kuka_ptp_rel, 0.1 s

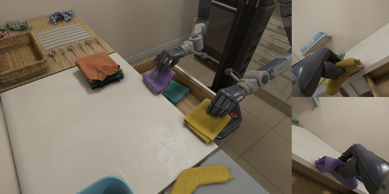R joints -62 8 25 87 -75 -38 73, 550 8 853, 70 0 -71, 71 1 70, 4, tips 15 33 124, 22 52 126, 5 52 127, -13 48 122, -28 83 110. L joints 104 31 -107 95 -3 -4 33, 551 318 852, 70 -1 -71, -71 1 -70, 3, tips 15 -36 125, 21 -55 127, 1 -54 126, -12 -45 120, -27 -48 109. Torso joints 561. Base. Camera 1031 567 1415, -40 -58 -71, -82 57 0

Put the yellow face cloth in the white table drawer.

R: PTP_REL {A1 -0.24, A2 -0.70, A3 -0.19, A4 2.16, A5 2.78, A6 -1.01, A7 -2.64}
R: GRIP(0.0)
L: PTP_REL {A1 0.35, A2 1.20, A3 -0.66, A4 1.76, A5 0.57, A6 -1.49, A7 0.36}
L: GRIP(0.0)
